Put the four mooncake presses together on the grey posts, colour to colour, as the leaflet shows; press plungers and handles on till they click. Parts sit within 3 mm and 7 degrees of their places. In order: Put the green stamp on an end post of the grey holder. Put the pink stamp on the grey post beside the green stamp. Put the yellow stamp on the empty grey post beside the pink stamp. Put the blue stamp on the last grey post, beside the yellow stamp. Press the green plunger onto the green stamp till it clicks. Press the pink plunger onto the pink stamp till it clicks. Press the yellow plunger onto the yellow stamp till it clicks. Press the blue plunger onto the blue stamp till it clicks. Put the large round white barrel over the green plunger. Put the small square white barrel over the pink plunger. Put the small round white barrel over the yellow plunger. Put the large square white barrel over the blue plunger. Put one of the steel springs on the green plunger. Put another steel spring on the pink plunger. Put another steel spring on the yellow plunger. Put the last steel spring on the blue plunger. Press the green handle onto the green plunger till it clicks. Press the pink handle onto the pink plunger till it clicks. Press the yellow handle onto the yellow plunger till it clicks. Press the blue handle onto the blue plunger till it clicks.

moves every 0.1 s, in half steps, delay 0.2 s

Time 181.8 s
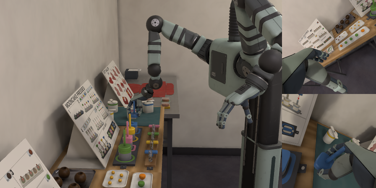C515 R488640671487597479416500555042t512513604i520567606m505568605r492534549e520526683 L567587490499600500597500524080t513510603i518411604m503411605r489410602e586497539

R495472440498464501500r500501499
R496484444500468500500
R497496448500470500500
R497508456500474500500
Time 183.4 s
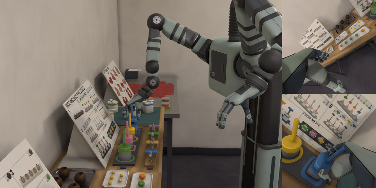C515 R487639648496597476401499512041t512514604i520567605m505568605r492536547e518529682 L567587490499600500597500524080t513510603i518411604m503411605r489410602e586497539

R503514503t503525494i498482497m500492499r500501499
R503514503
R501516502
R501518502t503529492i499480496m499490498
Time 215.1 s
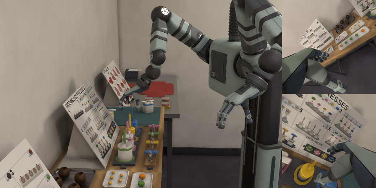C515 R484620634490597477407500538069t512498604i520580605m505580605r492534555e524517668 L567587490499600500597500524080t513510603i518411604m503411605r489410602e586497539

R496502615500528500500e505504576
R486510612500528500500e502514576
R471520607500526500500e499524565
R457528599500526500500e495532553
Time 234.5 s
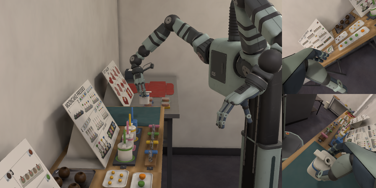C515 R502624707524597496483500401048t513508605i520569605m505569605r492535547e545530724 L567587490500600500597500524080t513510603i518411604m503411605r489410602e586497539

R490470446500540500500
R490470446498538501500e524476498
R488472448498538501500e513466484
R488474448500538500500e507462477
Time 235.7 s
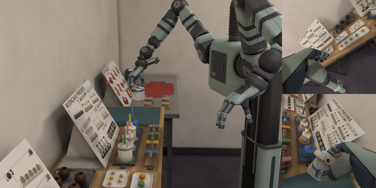C515 R493608673513597479415500448048t513508605i520569605m505569605r491536546e550508708 L567587490499600500597500524080t513510603i518411604m503411605r489410602e586497539

R491482445498538501500e494470435
R491484448500538500500e495474437
R488486448500540500500
R489490449500538500500
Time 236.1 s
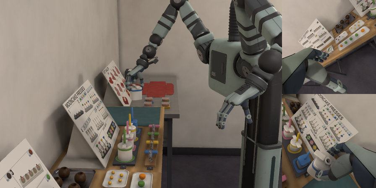C515 R490605662506597476404500473048t513508605i520569605m505569605r491536546e548501694 L567587490500600500597500524080t513510603i518411604m503411605r489410602e586497539

R489498452500536500500
R493508459500530500500
R493516467500526503500
R497522477500520503500
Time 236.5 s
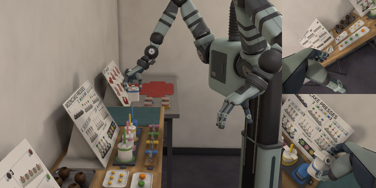C515 R488605651500597475400500500048t513508605i520569605m505569605r491536546e546498677 L567588490499600500597500524080t513510603i518411604m503411605r489410602e586497539

R499522486500512500500
R499514493499506498500
hold
hold
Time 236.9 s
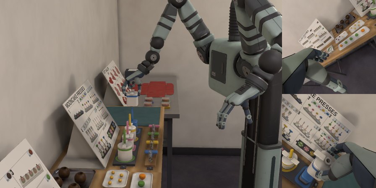C515 R487608647497597475400499508048t513508605i520569605m505569605r491536546e543500668 L567588490500600500597500524080t513510603i518411604m503411605r489410602e586497539

hold
R503498503
hold
R501498504
R502500506
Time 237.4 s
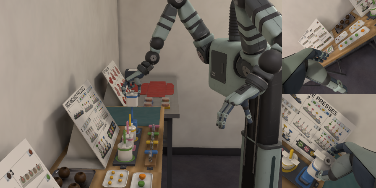C515 R487608647497597475400500509048t513508605i520569605m505569605r491536546e543500668 L567587490499600500597500524080t513510603i518411604m503411605r489410602e586497539

hold
hold
R501498502
hold
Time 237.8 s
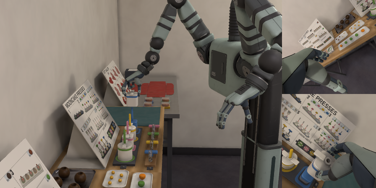C515 R487609648497597475400500509048t513508605i520569605m505569605r491536546e543500668 L567587490499600500597500524080t513510603i518411604m503411605r489410602e586497539

R501504502
R500516500
R500532500
R500548500
R501556502
R501556502
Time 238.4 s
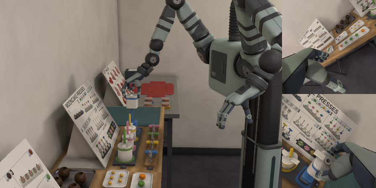C515 R487613648498597475400500509048t513508605i520569605m505569605r491536546e537504667 L567587490499600500597500524080t513510603i518411604m503411605r489410602e586497539

R501548502
R503536503
R503528503
R503524503
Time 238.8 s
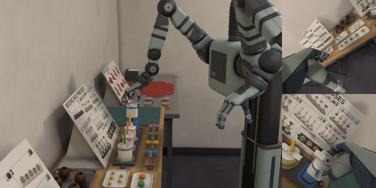C515 R486625648498597475400500509048t513508605i520569605m505569605r491536546e529512666 L567588490500600500597500524080t513510603i518411604m503411605r489410602e586497539

R501522502
R501524502498502501500
R501528502
R503532503500500500500
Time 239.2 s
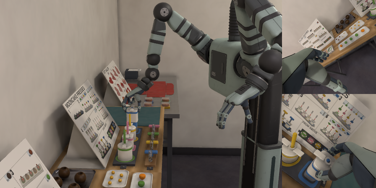C515 R486630648497597475400499509048t513508605i520569605m505569605r491536546e525516666 L567587490499600500597500524080t513510603i518411604m503411605r489410602e586497539

R501532502t502518498i499491499m500490498
R501532502
R504530502
R503526503
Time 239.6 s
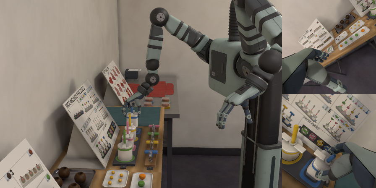C515 R486636648497597475400499509048t513508605i520569605m505569605r491536546e521522665 L567587490499600500597500524080t513510603i518411604m503411605r489410602e586497539

R501518502
R501512502
R501506502
hold
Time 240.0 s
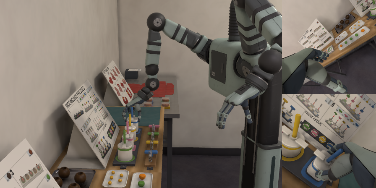C515 R486641648497597475400499509048t514508605i520569605m505569605r491536546e518527665 L567587490499600500597500524080t513510603i518411604m503411605r489410602e586497539

hold
hold
Rt500509500i499496500m500495500
Rt500499500i500499500m500499500
Ri500501500m500501500
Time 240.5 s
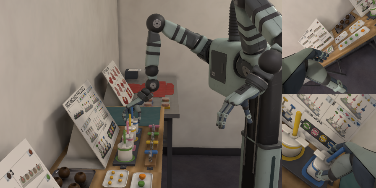C515 R486642648497597475400499509048t514508605i520569605m505569605r491536546e518527665 L567587490499600500597500524080t513510603i518411604m503411605r489410602e586497539

hold
Rt500501500i500501500m500501500
Rt500499500i500501500m500501500
Rt500495500i500506500m500506500
Rt500491500i500509500m500509500r500499504
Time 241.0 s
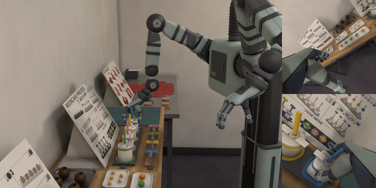C515 R486642648497597475400499509052t513505605i519570605m505570606r491536546e518527665 L567587490499600500597500524080t513510603i518411604m503411605r489410602e586497539

Rt499494500r501498506
Rt499498500r501498506
R501490502r500499505
R501472502r500500503
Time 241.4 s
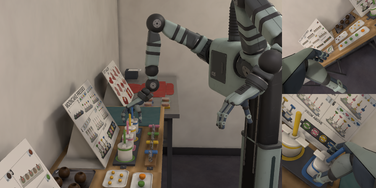C515 R486642648497597475400499509068t513498605i520579606m506579606r491534551e518527665 L567587490499600500597500524080t513510603i518411604m503411605r489410602e586497539

R502448496t500502500i500497500m500497500r500500502
R504424489503496500500t500505500i500494500m500494500
R510414471503492500500t500508500i500491500m500491500
R515418449504486499500t500510500i500490500m500489500
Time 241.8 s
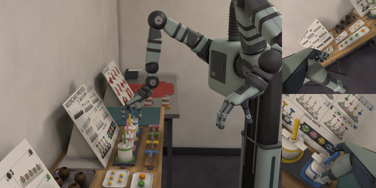C515 R486635647497597475400499509066t513500605i519578605m506578606r492534555e524518665 L567587490500600500597500524080t513510603i518411604m503411605r489410602e586497539

R519434425507480499500t500510500i500489500m500489500
R521448405508474501500t500510500i500489500
R525466394508472501500t500509500i500495500m500494500
R527480390508470501500t500499500i500499500m500498500
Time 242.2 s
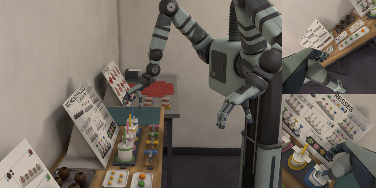C515 R489619635500598479400499497041t513511605i519565606m505565606r492534555e536506655 L567587490499600500597501524080t513510603i518411604m503411605r489410602e586497539

R527494390508470501500t500504499i500496499m500495499e523506443
R529506391508468501500t500502500i500498500m500498500e496518464
R528518392510470502500t500503500m500498500e480530470
R525530394508470504500t500509499i500496500m500496499r500500499e467542470
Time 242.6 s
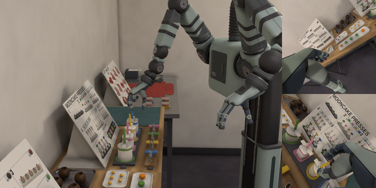C515 R495616612503599486403499476031t513516605i519559605m505560605r492534555e542506643 L567588490499600500597500524080t513510603i518411604m503411605r489410602e586497539

R526540396507470505500t500502500i501500500m500501500r500500501e459558469
R526548399505472503500i500501500r500500501e452568470
R527552403505474503500e452578470
R525552407507474505500i500501500m500501500e456584469
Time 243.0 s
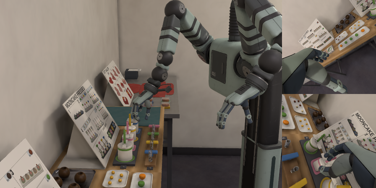C515 R500623590503600493410499456024t513521604i520558605m505558605r492534555e534517637 L567588490500600500597500524080t513510603i518411604m503411605r489410602e586497539

R522548420507476505500e464582472
R518540434504482505500e473576476
R515532449503486503500e479564484
R512524464501490502500e484552490
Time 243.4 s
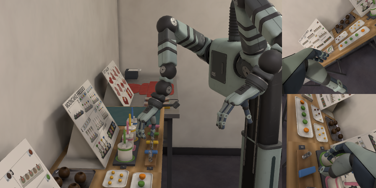C515 R505634570501600498420500440027t513520605i520559605m505560605r492534556e527534631 L567588490499600500597500524080t513510603i518411604m503411605r489410602e586497539

R506514479500494503500e489536496
hold
hold
hold
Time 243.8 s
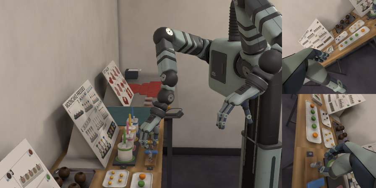C515 R506638564499600499423499436027t513520605i520559605m505560605r492534556e524541630 L567588490499600500597500524080t513510603i518411604m503411605r489410602e586497539

hold
R501514502e493518504
R501532502e485540504
R503546503502500499500e486552501
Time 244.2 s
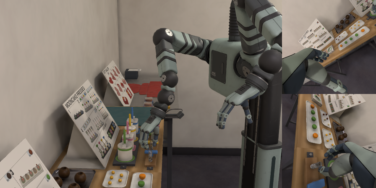C515 R506639564499600499423499436027t513520605i520559605m505560605r492534556e524542630 L567587490499600500597501524080t513510603i518411604m503411605r489410602e586497539

R503550503e489554499
R503544503e493544501
R503530503e494534502
R503514503e497518503
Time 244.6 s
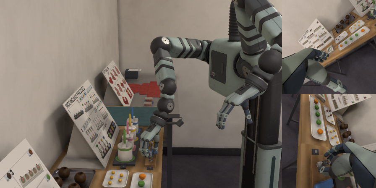C515 R506650564500600500423500436027t513520605i520559605m505560605r492534556e521552630 L567588490500600500597500524080t513510603i518411604m503411605r489410602e586497539

Re498508504
R500498503
Rt500503500i500498500m500498500
Rt500506500i500495500m500495500
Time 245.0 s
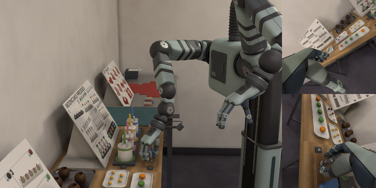C515 R506651564500600500423500436027t513520605i520559605m505560605r492534556e521555631 L567588490499600500597500524080t513510603i518411604m503411605r489410602e586497539

Ri500495500m500495500
Rt500505500i500495500m500495500
Rt500505500i500495500m500495500
Rt500505500i500495500m500495500
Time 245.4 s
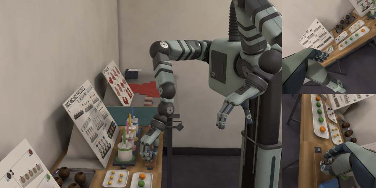C515 R506651564500600500423500436016t513525605i520554605m505555605r492534556e521555631 L567588490499600500597500524080t513510603i518411604m503411605r489410602e586497539

Rt500505500i500494500m500495500
Rt500500499i500494500m500499500
Rt500504499i499498499m500498499
Rt500510497i499498498m500496498r500500498
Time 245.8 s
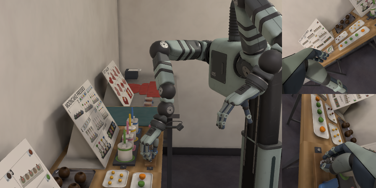C515 R506651564500600500423500436010t513527605i521549606m506551606r492534556e521555631 L567588490499600500597500524080t513510603i518411604m503411605r489410602e586497539

R501496502t501511497
R500482503t501508498r500500497
R497462503i499497499
R488438507i499496499r500500498
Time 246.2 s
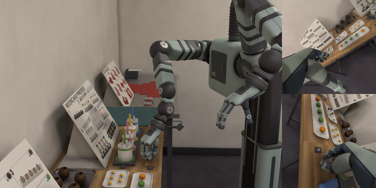C515 R506650564500600500423500436009t513529605i520550605m506551606r492534554e520554631 L567588490499600500597500524080t513510603i518411604m503411605r489410602e586497539

R478420511r500500498
R463410515t501508497m499496498r500500498
R453406518t501509497r500500498
R445408522r500500498
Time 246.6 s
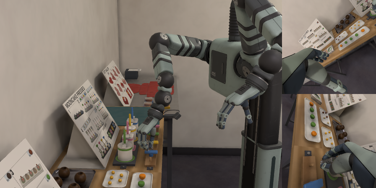C515 R501635566500600500423500436009t513529605i520550605m506551606r492534551e520543636 L567588490499600500597500524080t513510603i518411604m503411605r489410602e586497539

R444412523r500501498
R445428522
R448446519r500501499
R456474518m500495498r500501499
